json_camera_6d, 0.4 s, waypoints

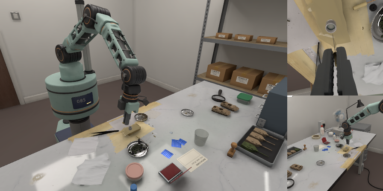R -80 134 710, -18 92 34, 54 38 -75, 5. Camera 484, 2 -90 -44
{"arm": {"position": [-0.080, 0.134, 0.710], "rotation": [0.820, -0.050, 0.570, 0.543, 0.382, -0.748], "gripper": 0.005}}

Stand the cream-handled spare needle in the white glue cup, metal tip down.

{"arm": {"position": [-0.078, 0.133, 0.712], "rotation": [0.820, -0.050, 0.570, 0.543, 0.381, -0.749], "gripper": 0.000}}
